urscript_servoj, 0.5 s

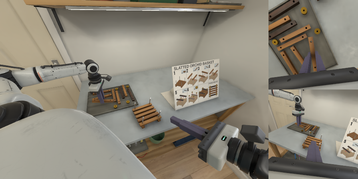R joints 92 43 -108 125 -123 12 -154, 395 75 181, 19 89 -42, 98 -21 0, 0. L joints 102 103 -110 111 84 -83 -38, 299 523 50, 1 0 -100, -72 -69 -1, 17. Torso joints 391. Base. Head 43 40. Camera 132 58 520, 56 52 -64, 68 -73 0
servoj([1.6051, 0.7522, -1.8835, 2.1850, -2.1427, 0.2050, -2.6913]) # right
rq_move(255) # right
servoj([1.7802, 1.7988, -1.9255, 1.9379, 1.4681, -1.4431, -0.6545]) # left
rq_move(221) # left
set_torso([0.391])
set_base([0.000, 0.000, 0.0000])
set_head([0.7508, 0.6993])

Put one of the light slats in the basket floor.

servoj([1.6028, 0.7519, -1.8823, 2.1846, -2.1446, 0.2060, -2.6909]) # right
servoj([1.9001, 1.6513, -1.8184, 2.0763, 1.5867, -1.6559, -0.7261]) # left
rq_move(255) # left
set_base([0.000, 0.000, 0.0001])
